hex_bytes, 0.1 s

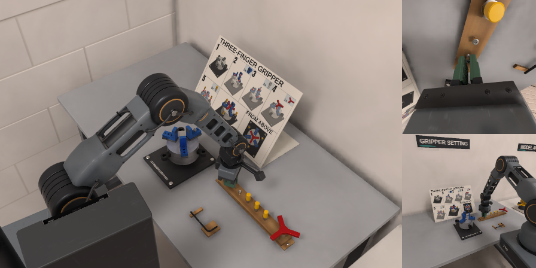R 86 1120 874, 1 100 0, -39 1 -92, 8. Base. Camera 1162, -1 72 70, 100 1 0

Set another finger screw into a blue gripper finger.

7897DC706800800800FFF800800800
